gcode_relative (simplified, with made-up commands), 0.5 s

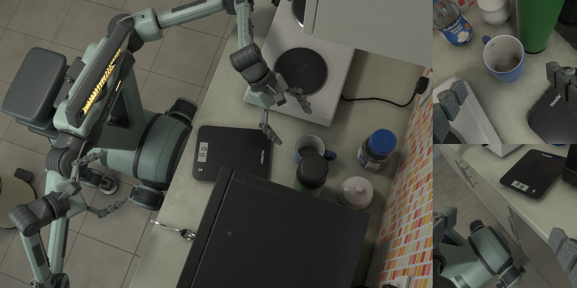R 258 -218 193, 40 72 -57, 67 -65 -36, 116. L 646 71 151, 59 -27 -76, -41 -91 0, 104. Camera 723 -358 1354, -20 25 -95, 93 35 -11

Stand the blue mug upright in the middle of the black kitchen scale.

T2 G91 G1 X17.7 Y-8.0 Z-26.6
